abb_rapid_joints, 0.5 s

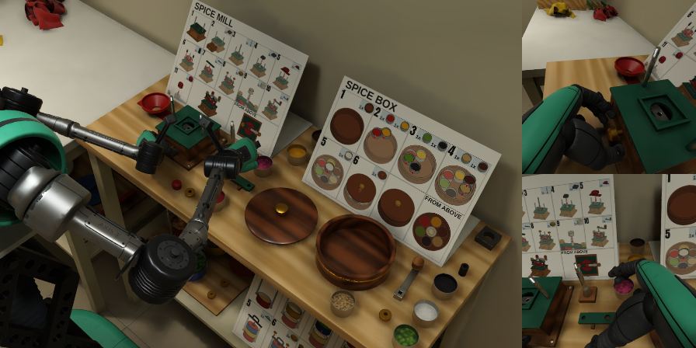R joints 26 61 -45 101 57 -27 62, 524 -212 127, 16 66 -73, 97 -24 0, 96, tips 15 -12 123, 23 105 124, 6 103 126, -10 40 66, -21 39 60. L joints 43 -5 -79 63 -7 -105 169, 493 -12 42, 66 1 -75, 1 -100 -1, 38, tips 15 -20 125, 24 -73 126, 6 -73 125, -10 -40 66, -22 -39 59. Torso joints 417. Base. Camera -265 -1013 1231, 52 46 -72, 66 -75 0
T_ROB_R: MoveAbsJ [25.9,60.9,-44.8,100.7,57.2,-26.6,61.9], vmax, fine, tool0;
T_ROB_R: g_MoveTo 96.0;
T_ROB_R: Set_thumb [14.9,-11.6,123.2];
T_ROB_R: Set_index [23.2,105.2,124.3];
T_ROB_R: Set_middle [6.2,103.1,126.1];
T_ROB_R: Set_ring [-9.8,40.2,66.3];
T_ROB_R: Set_little [-21.4,39.2,59.5];
T_ROB_L: MoveAbsJ [42.9,-4.7,-78.7,62.8,-6.9,-104.6,169.0], vmax, fine, tool0;
T_ROB_L: g_MoveTo 38.1;
T_ROB_L: Set_thumb [15.0,-19.9,124.6];
T_ROB_L: Set_index [23.7,-72.7,125.5];
T_ROB_L: Set_middle [6.4,-73.3,125.4];
T_ROB_L: Set_ring [-10.0,-40.0,65.7];
T_ROB_L: Set_little [-21.6,-38.8,59.2];
Set_torso [417.3];
Set_base [0.0,0.0,0.0];

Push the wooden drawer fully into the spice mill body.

T_ROB_R: MoveAbsJ [25.8,61.0,-44.7,100.9,57.0,-26.6,62.0], vmax, fine, tool0;
T_ROB_R: Set_thumb [15.0,-12.1,123.2];
T_ROB_R: Set_index [24.1,106.1,124.3];
T_ROB_R: Set_middle [6.0,106.8,125.2];
T_ROB_R: Set_ring [-9.8,40.2,66.6];
T_ROB_R: Set_little [-21.1,39.3,58.8];
T_ROB_L: MoveAbsJ [41.5,-2.1,-79.4,69.3,-7.9,-107.6,168.9], vmax, fine, tool0;
T_ROB_L: g_MoveTo 39.6;
T_ROB_L: Set_thumb [15.1,-19.9,124.6];
T_ROB_L: Set_index [25.9,-74.8,126.0];
T_ROB_L: Set_middle [6.3,-73.4,125.3];
T_ROB_L: Set_ring [-10.1,-39.9,65.7];
T_ROB_L: Set_little [-21.4,-38.8,59.3];
Set_base [0.1,0.0,0.0];
